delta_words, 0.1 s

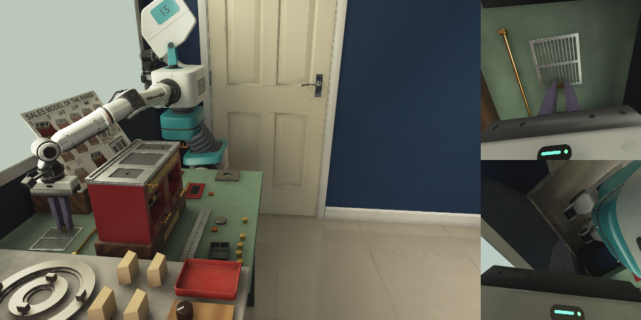R -496 385 1764, 0 100 0, 62 0 -79, 0. L -566 575 856, 0 100 0, -100 0 4, 17. Base. Camera 592, 0 38 92, 100 1 0

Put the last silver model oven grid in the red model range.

R right 0 L up 16 tipaway 0 close 17 B500500500
